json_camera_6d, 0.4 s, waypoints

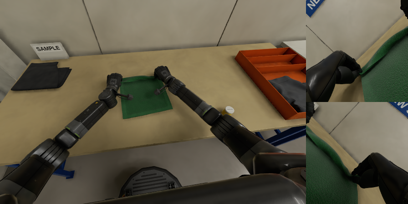R 23 -175 820, -22 -5 97, -41 -90 -15, 0, tips 11 38 125, 22 52 126, 1 53 128, -13 47 122, -28 48 109. L -210 -130 788, -9 -8 99, -9 99 8, 0, tips 13 -53 121, 23 -53 125, 3 -55 125, -13 -50 121, -27 -51 109. Base. Head -8 52. Camera 586, 0 -59 -81
{"right": {"position": [0.023, -0.175, 0.820], "rotation": [-0.883, 0.434, -0.178, -0.413, -0.899, -0.145], "gripper": 0.000, "thumb": [0.011, 0.038, 0.125], "index": [0.022, 0.052, 0.126], "middle": [0.001, 0.053, 0.128], "ring": [-0.013, 0.047, 0.122], "little": [-0.028, 0.048, 0.109]}, "left": {"position": [-0.210, -0.130, 0.788], "rotation": [0.992, 0.079, 0.097, -0.086, 0.993, 0.076], "gripper": 0.000, "thumb": [0.013, -0.053, 0.121], "index": [0.023, -0.053, 0.125], "middle": [0.003, -0.055, 0.125], "ring": [-0.013, -0.050, 0.121], "little": [-0.027, -0.051, 0.109]}, "base": [0.000, 0.000, 0.000], "head": [-0.140, 0.909]}

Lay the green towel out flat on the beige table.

{"right": {"position": [0.024, -0.173, 0.818], "rotation": [-0.880, 0.439, -0.179, -0.417, -0.897, -0.150], "gripper": 0.000, "thumb": [0.017, 0.056, 0.117], "index": [0.021, 0.048, 0.124], "middle": [0.004, 0.050, 0.124], "ring": [-0.013, 0.054, 0.122], "little": [-0.029, 0.057, 0.110]}, "left": {"position": [-0.209, -0.129, 0.786], "rotation": [0.993, 0.078, 0.088, -0.084, 0.994, 0.066], "gripper": 0.000, "thumb": [0.017, -0.055, 0.118], "index": [0.021, -0.050, 0.122], "middle": [0.004, -0.055, 0.123], "ring": [-0.013, -0.058, 0.122], "little": [-0.029, -0.059, 0.110]}, "base": [0.000, 0.000, 0.000], "head": [-0.140, 0.909]}
